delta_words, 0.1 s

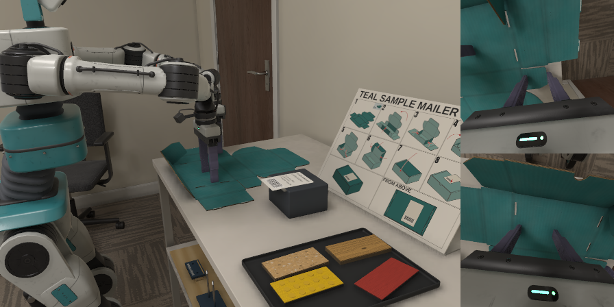R -89 448 1115, 0 100 0, -36 0 93, 84. L -74 439 1339, 3 100 -5, -35 6 93, 52. Base. Camera 462, -2 33 95, 100 5 0

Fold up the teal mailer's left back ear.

R left 1 down 14 near 1 tipaway 0 open 1 L right 4 up 10 near 9 tipnear 1 close 1 B500500500
